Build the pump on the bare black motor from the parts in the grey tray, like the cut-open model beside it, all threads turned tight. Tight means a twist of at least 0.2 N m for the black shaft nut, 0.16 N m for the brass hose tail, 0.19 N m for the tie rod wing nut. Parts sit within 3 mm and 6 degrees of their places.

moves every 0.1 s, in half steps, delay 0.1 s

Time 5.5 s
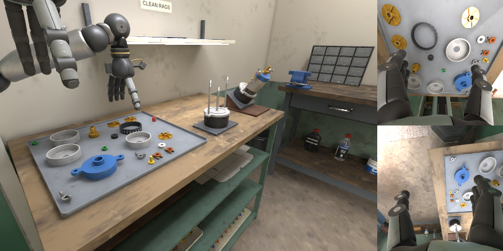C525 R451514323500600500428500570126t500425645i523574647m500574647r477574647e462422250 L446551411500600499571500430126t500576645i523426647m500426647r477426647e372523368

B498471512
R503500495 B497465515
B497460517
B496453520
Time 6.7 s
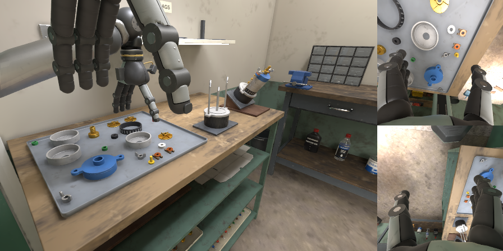C525 R486514297500600500416500555126t500425645i523574647m500574647r477574647e509422229 L464551382500600500584500445126t500576645i523426647m500426647r477426647e399523328

B496432529
B495435528
B495436527
B496438527
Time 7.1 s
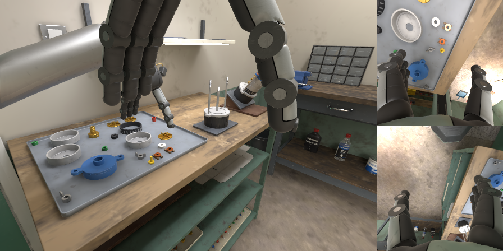C525 R504514288500600500412500547126t500425645i523574647m500574647r477574647e532422222 L474551371500600500588500453126t500576645i523426647m500426647r477426647e414523312

B496441525
B496446523
B496452521
B497457519
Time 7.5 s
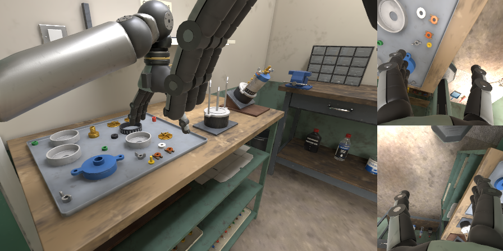C525 R520514281499600500409500540126t500425645i523574647m500574647r477574647e553422218 L484551362500600500591500459126t500576645i523426647m500426647r477426647e428523298

B497463516
B498470513
B498476510
B498482508
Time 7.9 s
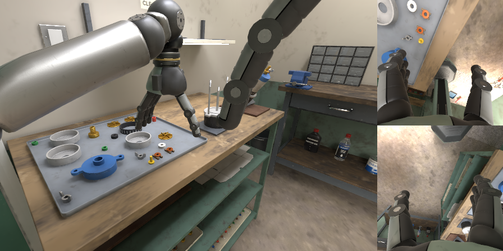C525 R529514278500600500407500536126t500425645i523574647m500574647r477574647e566422216 L489551357500600500593500464126t500576645i523426647m500426647r477426647e437523290

B499489505
hold
hold
hold
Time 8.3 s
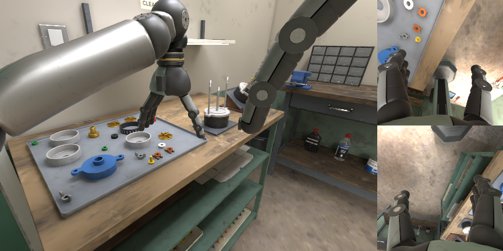C525 R532514277500600500406500535126t500425645i523574647m500574647r477574647e571422216 L491551356500600500594500465126t500576645i523426647m500426647r477426647e441523287

R497492498 L497492498
R501480496e500484503 L501478496e503476502
R501464496e499466504 L501462496e503458502
R498452496e499456504 L500450497e503450502
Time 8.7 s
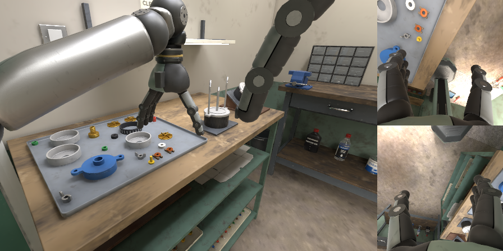C525 R531511278500600500406500535126t500425645i523574647m500574647r477574647e571421216 L491548356500600500594500465126t500576645i523426647m500426647r477426647e441522288

R497448498e498456503 L497450498e503450502
R496450499e497456505 L496450499e502450504
R496462499e499462509 L496462499e502456501
R497480500e500474510 L497480498e501468498
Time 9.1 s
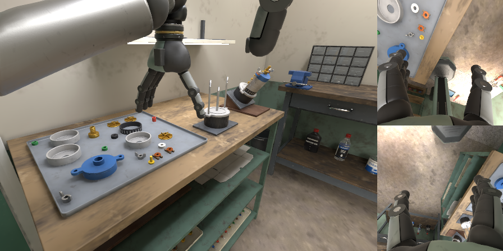C525 R531500278500600500406500535126t500425645i523574647m500574647r477574647e571411215 L491537356500600500594500465126t500576645i523426647m500426647r477426647e441512288

R498494499
hold
hold
hold
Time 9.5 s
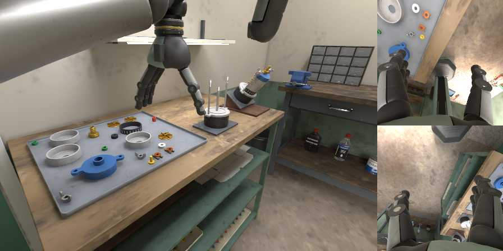C525 R532499278500600500406500535126t500425645i523574647m500574647r477574647e571407216 L491536356500600500594500465126t500576645i523426647m500426647r477426647e441508287

hold
hold
L498494499502504501500
L503490500505512503500
L506486499507520505500
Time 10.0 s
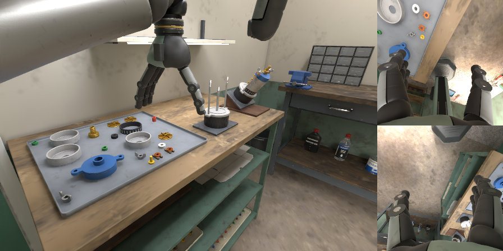C525 R531499278500600500406500535126t500425645i523574647m500574647r477574647e571407216 L491536356500600500593500464126t500576645i523426647m500426647r477426647e441508287

L508482499510528507500
L512478496513534509500
L515474496514542512500
L518472495515550518500
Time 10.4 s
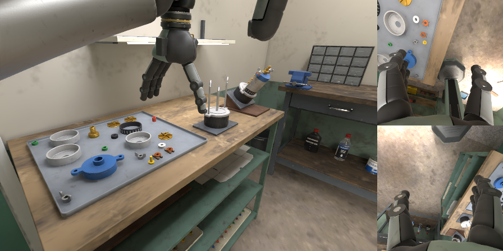C525 R532499278500600500406500535126t500425645i523574647m500574647r477574647e571407216 L493532356495600508584509446126t500576645i523426647m500426647r477426647e441508287

L522470493515556520500e503484509
L526468491516562523500e502484511
L527466489517568529500
L530466485516574536500
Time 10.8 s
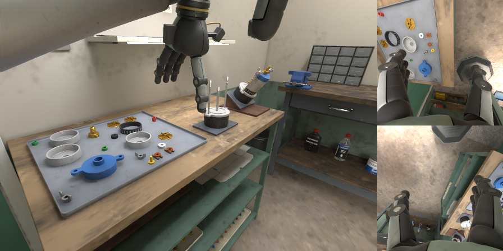C525 R532499278500600500406500535126t500425645i523574647m500574647r477574647e571407216 L498526356486596524552527419126t500576645i523426647m500426647r477426647e441505289

L534466480517576541500
L535468478518580547500e501486508
L533470481521582554500e494484515
L520478499528572554500
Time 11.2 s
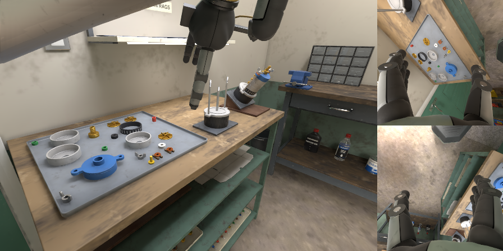C525 R532499278500600500406500535126t500425645i523574647m500574647r477574647e571407216 L506519352478585547489546412126t500576645i523426647m500426647r477426647e442503290

L500488532542552537500
L478504556548532512500
L462520561540520491500
L457534551530520485500
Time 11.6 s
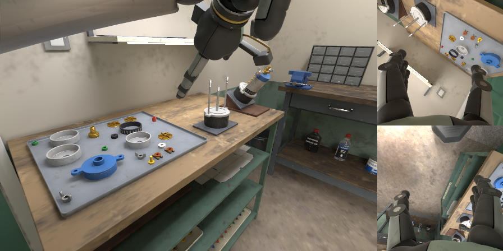C525 R532499277500600500406500535126t500425645i523574647m500574647r477574647e571407216 L508516359482560578443558442126t500576645i523426647m500426647r477426647e431501297

L462536537524528487500e404484533
L476526520517544497500e408462534
L493506503509560511500e413440534
L500494486505570528500e421422533
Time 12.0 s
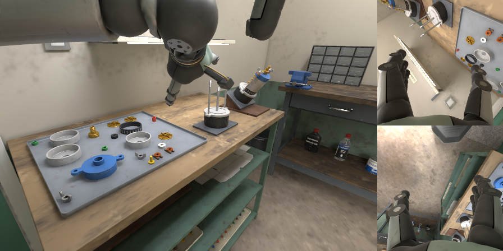C525 R531499278500600500406500535126t500425645i523574647m500574647r477574647e571407216 L501523368506544590437571469126t500576645i523426647m500426647r477426647e410496305

L496492471501572540500e432410528
L477504460497566547500e435412520
L450518453491560548500e434416507
L425532447484554550500e436414501
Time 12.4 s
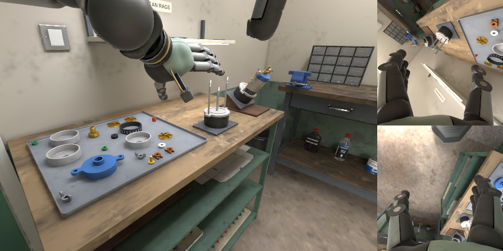C525 R531499278500600500406500535126t500425645i523574647m500574647r477574647e571407216 L500523362538549579414551510126t500576645i523426647m500426647r477426647e393478312

L404538442480546550500e437420495
L389536439477538547500e439430489
L377536436472532547500e442436482
L373532433470526543500e448442481
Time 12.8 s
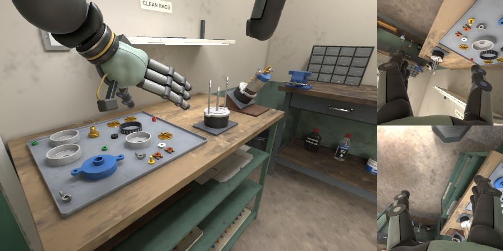C525 R531499278500600500406500535126t500425645i523574647m500574647r477574647e571407216 L480532350539572557409521537126t500576645i523426647m500426647r477426647e378461311

L373526431468522539500e450450477
L377518429469518534500e456456476
L387510428469512530500e460464477
L397504428472510527500e464470478
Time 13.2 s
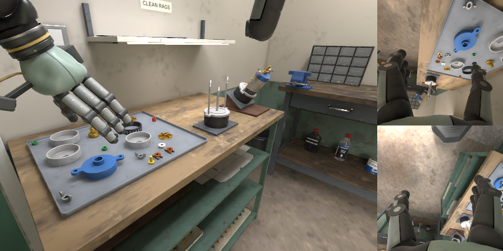C525 R531499278500600500406500535126t500425645i523574647m500574647r477574647e571407216 L451540334523592532413504549126t500576645i523426647m500426647r477426647e365450305

L409502431472508522500e469474478
L421498438475506519500e477478481
L437494446480504515500e483488486
L453494455482504512500e485490490
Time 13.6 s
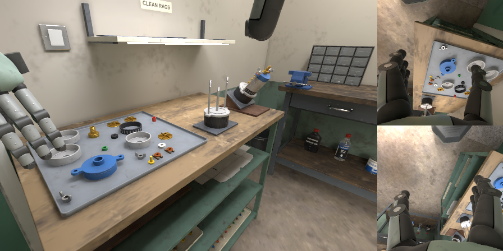C525 R531499278500600500406500535126t500425645i523574647m500574647r477574647e571407216 L429541319507599512415500553126t500576645i523426647m500426647r477426647e356445300

L464494465486502510500e490494493
L476494476491502506500e496494495
L488496486495500504500
L497498493
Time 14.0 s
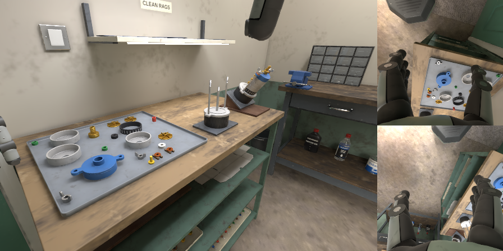C525 R531499278500600500406500535126t500425645i523574647m500574647r477574647e571407216 L420540311501600501416500555126t500576645i523426647m500426647r477426647e352443297

hold
hold
hold
hold
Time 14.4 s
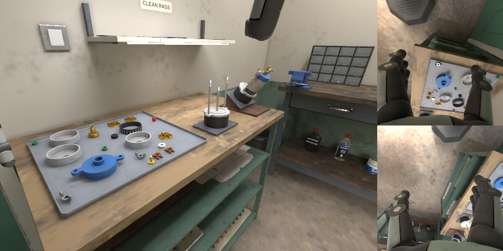C525 R531499278500600500406500535126t500425645i523574647m500574647r477574647e571407216 L419540311500600500416500555126t500576645i523426647m500426647r477426647e353443297

L500498497
L501496496
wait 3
B501498501
B505495503
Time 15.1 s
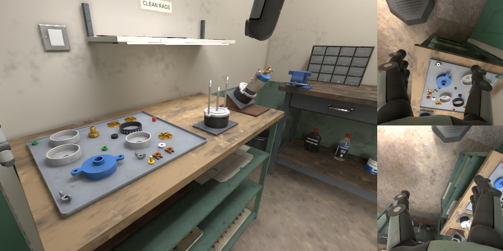C525 R531499278500600500406500535126t500425645i523574647m500574647r477574647e571407216 L419540310500600500416500555126t500576645i523426647m500426647r477426647e353443297

L502498497 B511491505
B518487508
B524483511
B530478514
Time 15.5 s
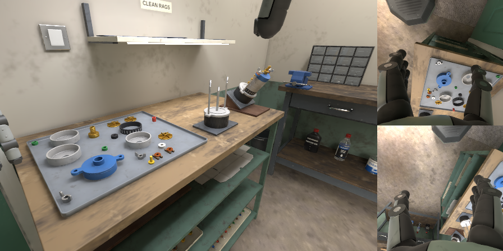C525 R534498281500600500406500534126t500425645i523574647m500574647r477574647e575407221 L422540312500600500415500553126t500576645i523426647m500426647r477426647e356443299

B534475515
B538471518
B542469520
B546466522
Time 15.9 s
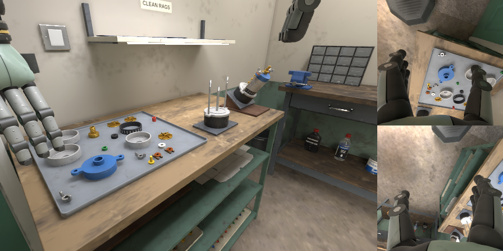C525 R545499296500600500404500529126t500425645i523574647m500574647r477574647e589407237 L432540321500600500413500549126t500576645i523426647m500426647r477426647e366443304

B550463523
B554461525
B555460525
B556459526
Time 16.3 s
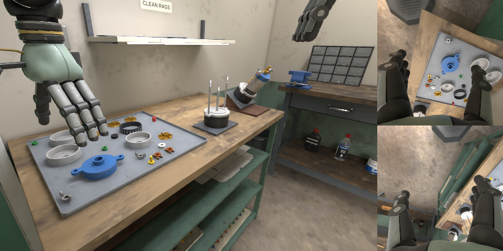C525 R560499317500600500402500522126t500425645i523574647m500574647r477574647e607407261 L445540334500600500410500543126t500576645i523426647m500426647r477426647e380443313

B558458527
B557459527
B558458527
B556459526
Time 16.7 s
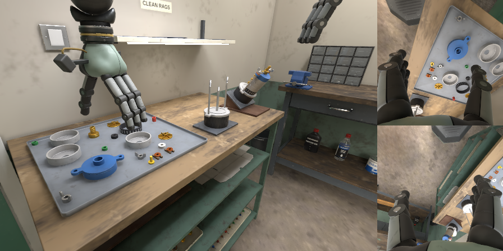C525 R575499343500600500401500514126t500425645i523574647m500574647r477574647e627407291 L459540351500600500407500536126t500576645i523426647m500426647r477426647e396443324

B554461525
B552462524
B548464523
B545466521
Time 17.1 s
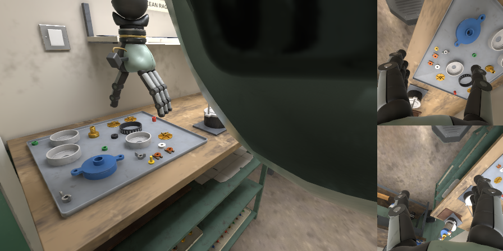C525 R587499369500600500400500507126t500425645i523574647m500574647r477574647e643407321 L471540368500600500404500528126t500576645i523426647m500426647r477426647e410443336

B542469519
B536474517
B531477515
B526481512
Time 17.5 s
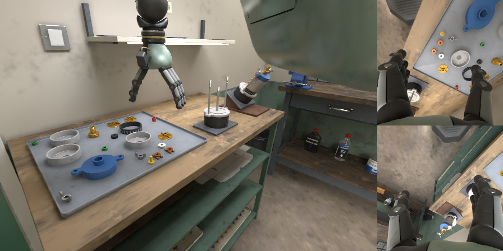C525 R596499390500600500400500501126t500425645i523574647m500574647r477574647e654407345 L480540382500600500403500522126t500576645i523426647m500426647r477426647e421443346

B521484510
B515489507
B509493504
hold
